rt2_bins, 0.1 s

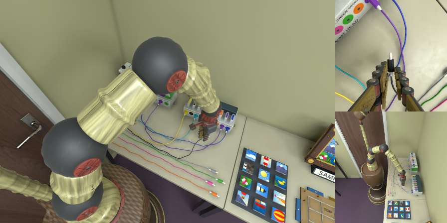R 541 -262 901, 6 -7 -100, -66 -75 1, 13. Base. Camera 60 -253 1708, 54 25 -80, 44 -90 2

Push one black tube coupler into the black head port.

0 134 138 128 129 128 142 255 128 128 128
